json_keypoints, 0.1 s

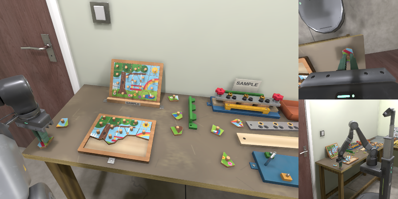R 374 268 826, 0 0 -100, 9 100 0, 10. Base. Camera 27 -186 1331, 79 12 -60, 16 -99 2
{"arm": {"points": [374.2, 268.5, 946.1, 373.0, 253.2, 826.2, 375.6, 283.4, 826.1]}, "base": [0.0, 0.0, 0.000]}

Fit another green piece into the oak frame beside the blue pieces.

{"arm": {"points": [374.7, 268.0, 956.3, 374.0, 258.0, 836.3, 375.7, 277.9, 836.3]}, "base": [-0.1, -0.2, 0.000]}
